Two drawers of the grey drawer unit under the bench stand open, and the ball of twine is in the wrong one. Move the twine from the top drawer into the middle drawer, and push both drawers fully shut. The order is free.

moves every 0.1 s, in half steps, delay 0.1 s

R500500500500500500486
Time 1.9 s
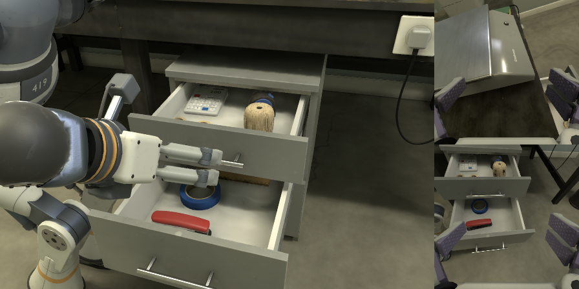C534 R483573352540560570590491457120e395528300 L522517492579559480460523411120e471501438

R505504515
R513510537500502502500e520502502
R524516564500504502500e542498506
R531520586502508502500e557490512
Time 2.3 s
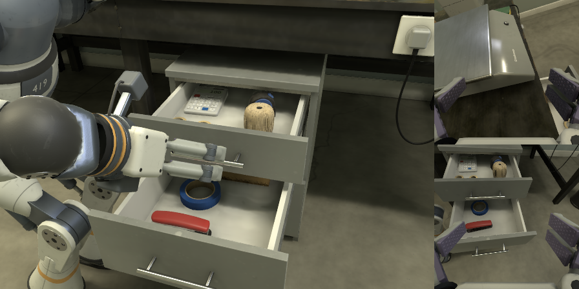C534 R487575362540561569589492455109e400528301 L522517492579559480460524411120e471501438

R537522599502508502500
R538528606500508502500
R538528606500508502500
R536524603502508502500
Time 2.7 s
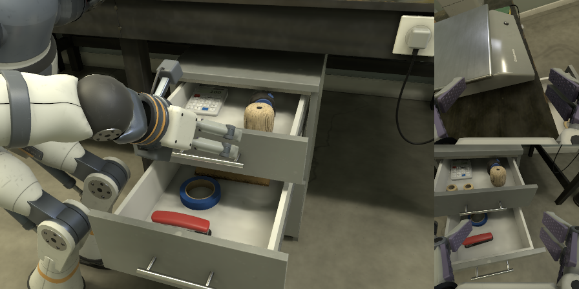C534 R495581384542562567587494451106e417522307 L522517492579559481460524411120e471501438

R538524606502508502500
R538526604500510502500
R540526606500510502500
R538526606500508502500
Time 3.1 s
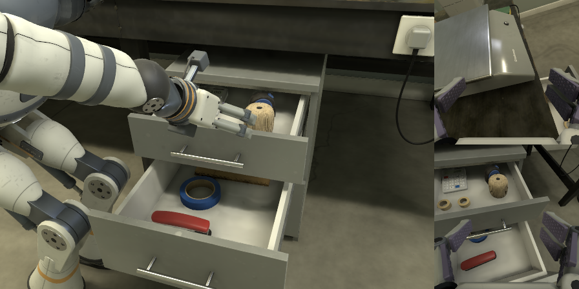C534 R502586403544562565584497446106e438512325 L522517492579559481460524411120e471501438

R538524604500508502500
R540524604500510502500
R540524604500510502500
R537526601500508502500
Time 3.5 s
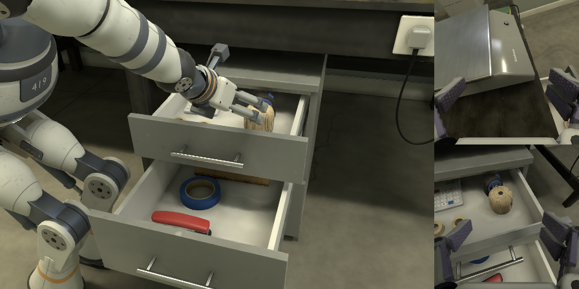C534 R511591425545564562581499442106e452510350 L522517492579559481460524411120e471501438

R531522588500506502500
R523514566500506500500
R514506540
R507502516
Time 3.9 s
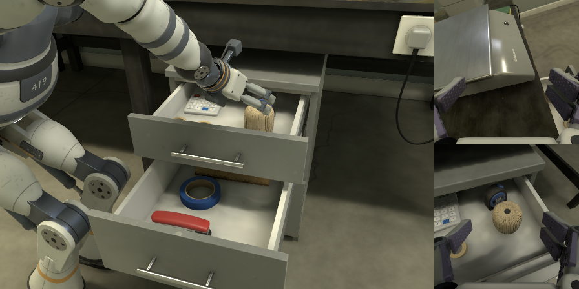C534 R516594440547565560579500439106e456513366 L522517492579559481460524411120e471501438

hold
hold
R502502502
R508516510
R516534520
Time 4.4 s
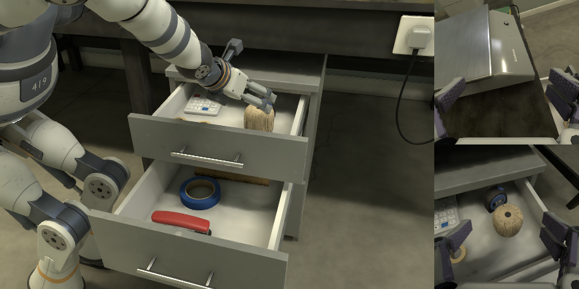C534 R516595440547564560579499439106e457514367 L522517492579559480460524411120e471500438

R521544527
R523546529
R525548530502502500500
R523550529
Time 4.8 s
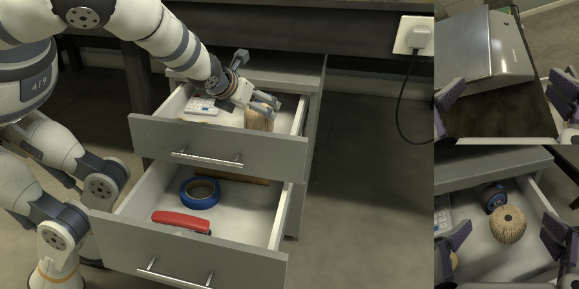C534 R521604446547564561579500439106e460526373 L522517492579559480460524411120e471501438

R521544527
R518536522
R510522512
R504508503
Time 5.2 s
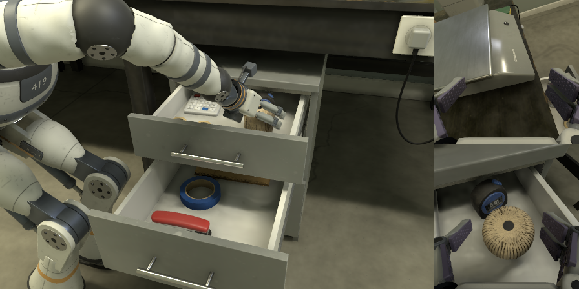C534 R525613451547564561579501439106e461535377 L522517492579559480460524411120e471501438

hold
hold
R500500500500500500460
R500500500500500500460
R500500500500500500460
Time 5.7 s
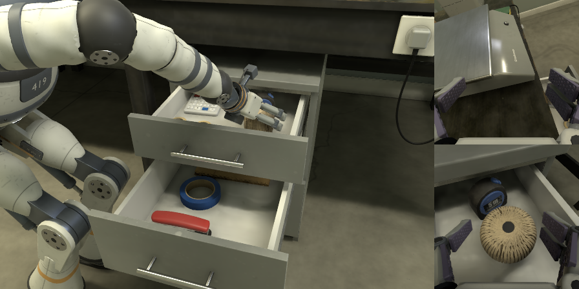C534 R525613451547564561579500439106e461535377 L522517492579559480460524411120e471501438

hold
R500500500500500500460
R500500500500500500460
R502500500500500500490
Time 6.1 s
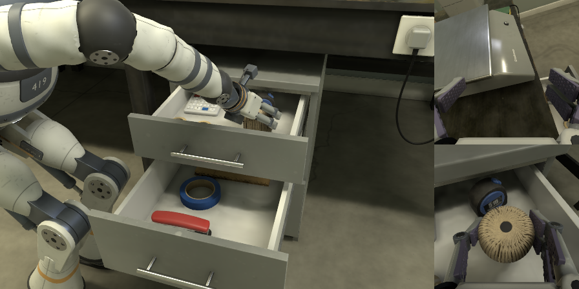C534 R525613451547564561579500438070e461535377 L522517492579559480460524411120e471501438

R502500500500500500490
R500496500500500500490
R498476500
R500452498498502500500
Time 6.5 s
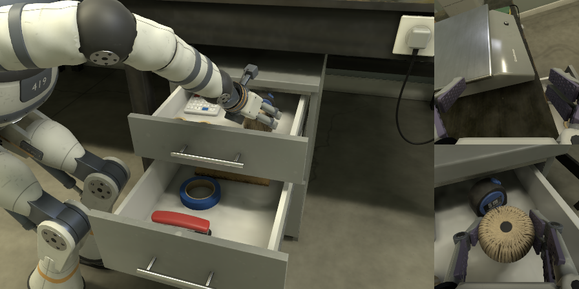C534 R525611451547564561579500438070e461534377 L522517492579559480460524411120e471501438

R499426496498502500500
R498408491500504500500
R495406474500510500500
R489414453500516500500
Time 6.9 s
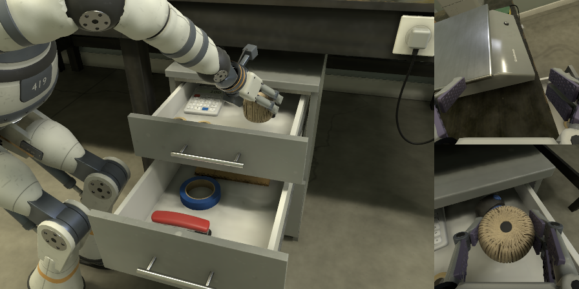C534 R525596449549564559577500436070e457516377 L522517492579559480460524411120e471501438

R485438425500522500500e466416469
R478466406500528502500e468436455
R477486393500532502500e471450451
R476496389500534502500
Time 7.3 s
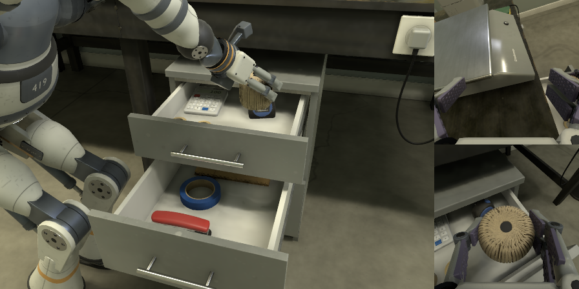C534 R520585433559564549564500423070e450501369 L522517492578559480460523411120e471501438

R476502389500534502500
R474502389500534502500e475478442
R474500389498534500500e476490428
R476504389498534500500e478502418
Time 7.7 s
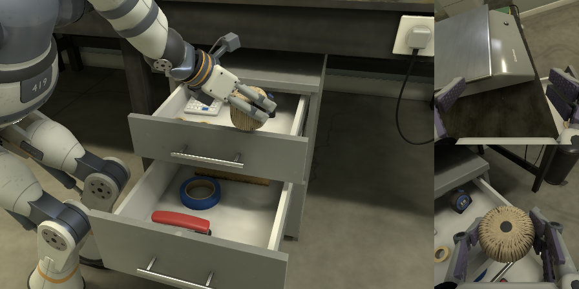C534 R515585410569564534544500410070e445497356 L522517492578559480460523411120e471501438

R476520395500532502500e485524413
R478540406500528502500e494554407
R485568436500520502500e511580425
R491590463500512500500e527592459
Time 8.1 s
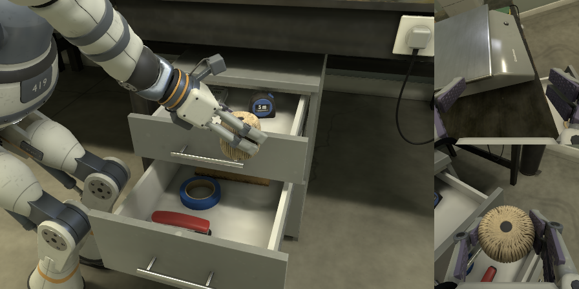C534 R510590389574564519524500403070e444506338 L522517492578559480460523411120e471501438

R497600485e534594484
R497600495e530594492
R498600502
R499600504
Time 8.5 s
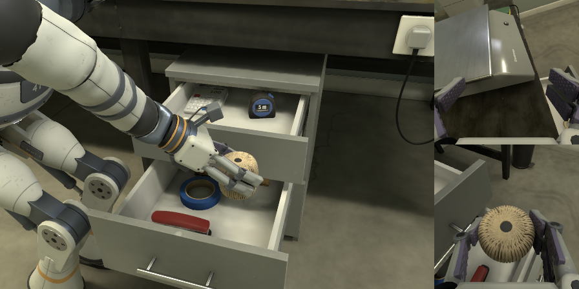C534 R510611386575564516521500402070e450526336 L522517492579559480460523411120e471501438

R502592511
R504584519
R507576526
R509574528e515564538
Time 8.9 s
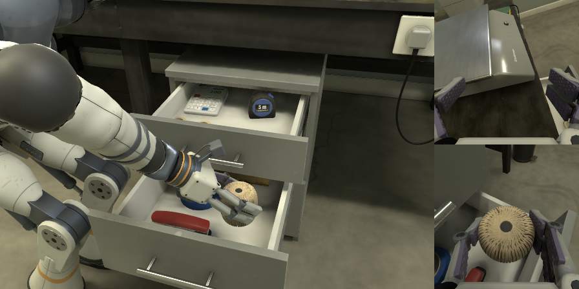C534 R511632390575564516521500402070e454543340 L522517492579559480460524411120e471501438

R508570530
R508572530
R508570530
R508568530
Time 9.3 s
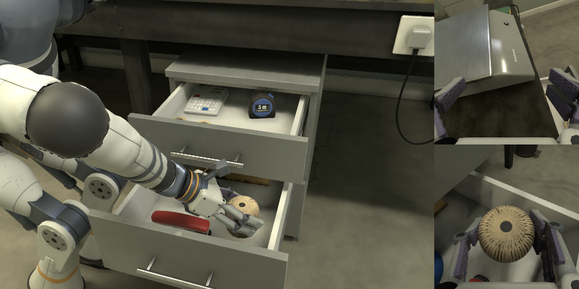C534 R513645395575564516521500402070e455557348 L522517492579559480460524411120e471501438

R507558526
R505544517
R502524511
hold
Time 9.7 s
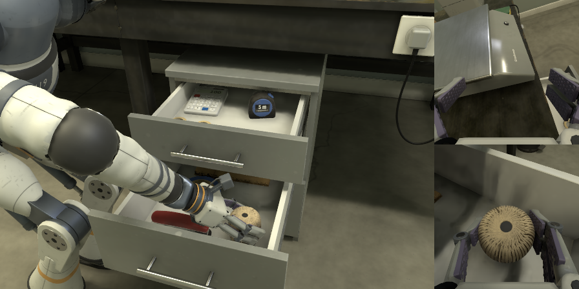C534 R515656400575564516521500402070e454566353 L522517492579559480460524411120e471501438

hold
hold
hold
R500504500
R500508500
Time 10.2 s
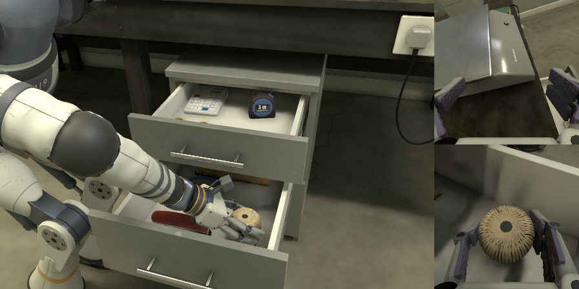C534 R515656400575564516521500402070e454566354 L522517492579559480460524411120e471501438

R500510500
R500510498
R500500500
R498500500
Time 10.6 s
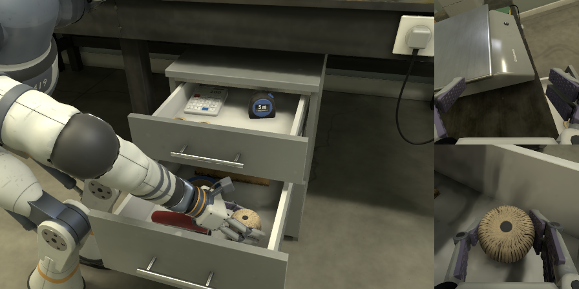C534 R515658400575564516521500402070e453567354 L521517492579559480460524411120e471501438

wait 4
R500500500500500500520
hold
hold
hold
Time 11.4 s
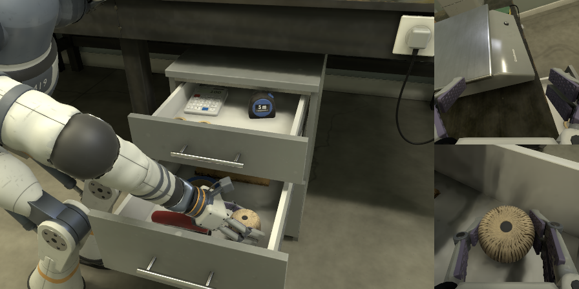C534 R514658400575564516521500402070e453567354 L522517492579559480460524411120e471501438

hold
hold
R500496498
R498478491
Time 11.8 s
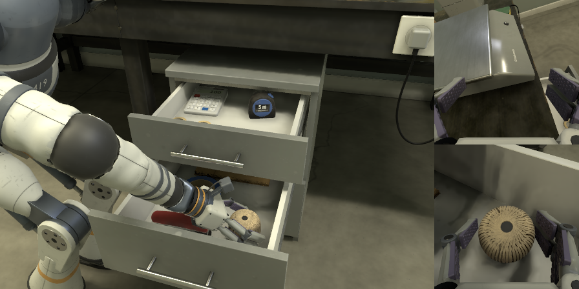C534 R514658400575564516521500402090e453567354 L522517492579559480460524411120e471501438

R493456482
R491434474
R491416465
R489408463
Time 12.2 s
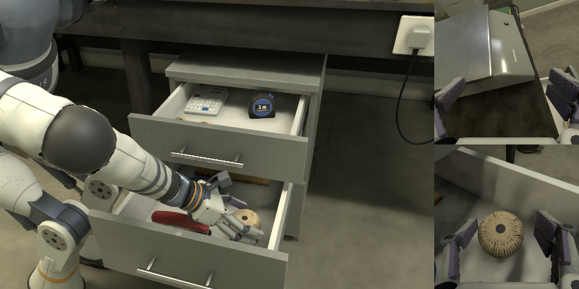C534 R513647396575564516521500402090e454556345 L522517492579559480460523411120e471501438

R487408465e495410456
R483408464498498500500
R475410464496494499500
R454418466493484496500
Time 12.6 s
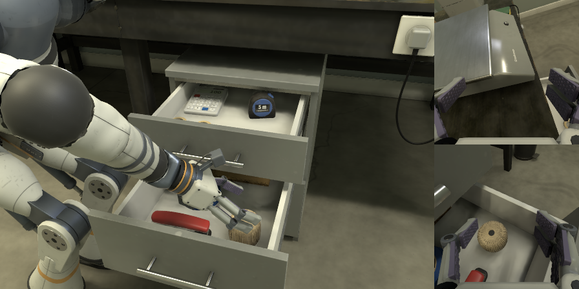C534 R509627388575564516522499402090e452537336 L522517492579559480460523411120e471501438

R432430472487472493500
R414448472484464491500
R402466472482458488500e443464439
R396486471482456488500
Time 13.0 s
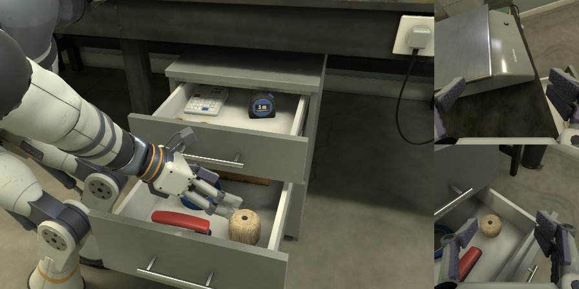C534 R494614382574562526541488410090e441526323 L522517492579559480460523411120e471501438

R393502472482456488500
R393510472482456488500
R393514472482456490500
R391516472480456490500e422502453
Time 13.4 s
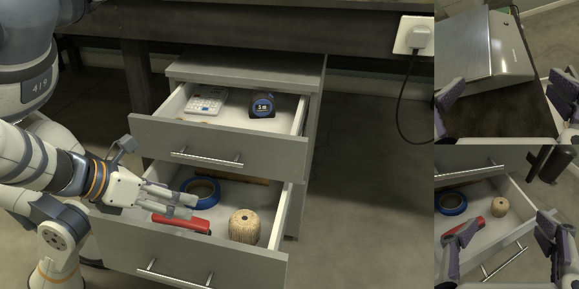C534 R472614376569560540565472429090e426526310 L522517492579559480460523411120e471501438

R391520474482456490500e426500462
R397532477484458491500
R407548483486464491500
R432570494489476496500
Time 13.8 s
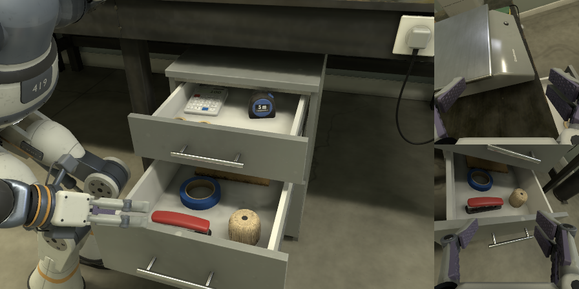C534 R450619371561561552579458456090e412529303 L522517492578559480460523411120e471501438

R458582508494488499500
R481572525
R498546538500498502500
R508522551502498500500
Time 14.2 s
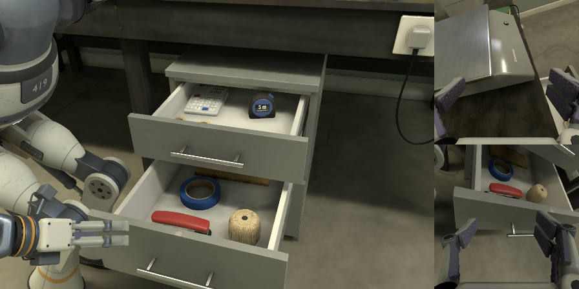C534 R443634374558561554582455464090e417545305 L522517492579559480460524411120e471501438

R515506558503496496500
R522498574508494491500
R530496592513490486500
R531494600515488485500
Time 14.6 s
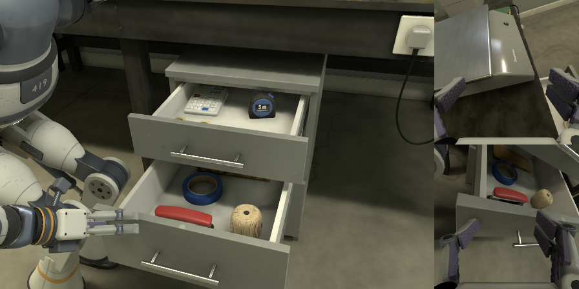C534 R446635388558557558581453465090e426554311 L521517492579559481460524411120e471501438

R530494604516486483500
R530494602514486480500
R530494602514486480500
R527494597512486480500
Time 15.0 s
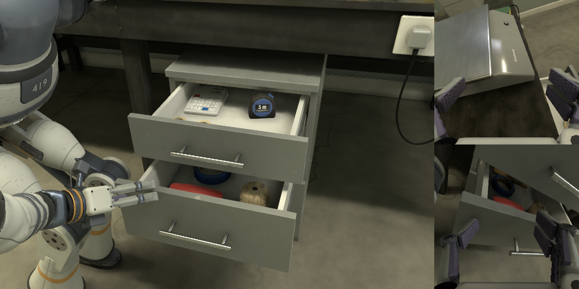C534 R453635409558542569578446468090e436566323 L522517492579559481460524411120e471501438

R524494591509486484500
R522496574506490489500
R518498563503496495500
R518500561502498498500
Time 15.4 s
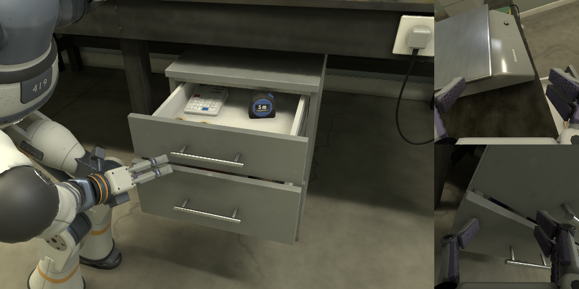C534 R459634428556532576574439470090e441573334 L522517492579559481460524411120e471501438

R523500570
R528498591e533514576
R533498601
R532498602
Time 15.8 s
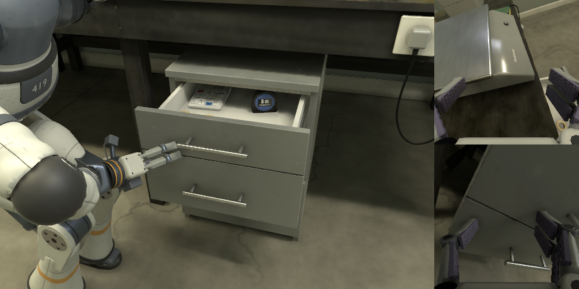C534 R464634445556531577574440470091e447576348 L522517492579559481460524411120e471501438

R532498602
R531498600
R529498596
R524500580
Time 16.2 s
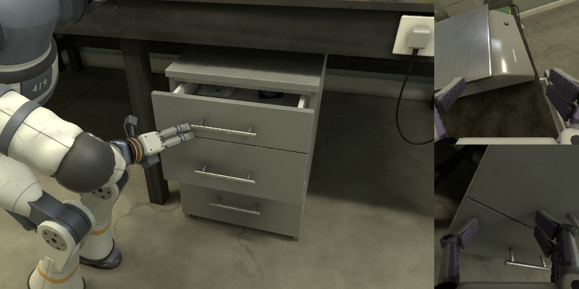C534 R471634465556531577574440470090e450579366 L522517492579559481460524411120e471501438

R519500565
R515500548
R511500537
R510500531e492512521
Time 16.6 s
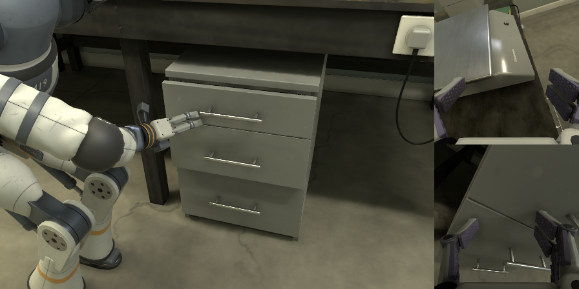C534 R474634476556531577574440470090e449580376 L522517492579559481460524411120e471501438

R509498526e489514516
R505500515e492508509
Re497504504
hold
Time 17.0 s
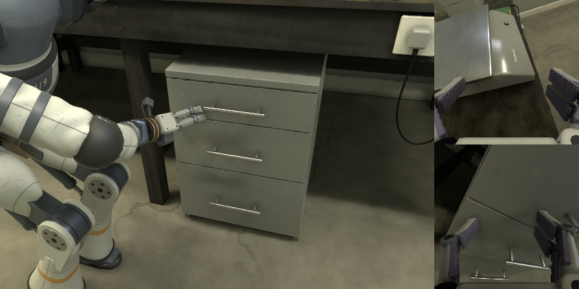C534 R476634480556531577574440471090e448582378 L522517492579559480460524411120e471501438

R500500498
R501498496500500500530
R500496482
R497492463
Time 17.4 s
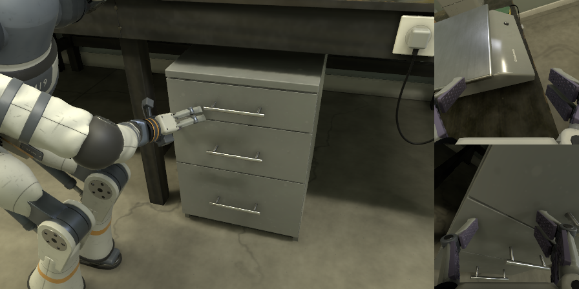C534 R476633479556531577574440471090e448581376 L522517492579559480460524411120e471501438

R495488444
R494486429
R494484421
R494482419
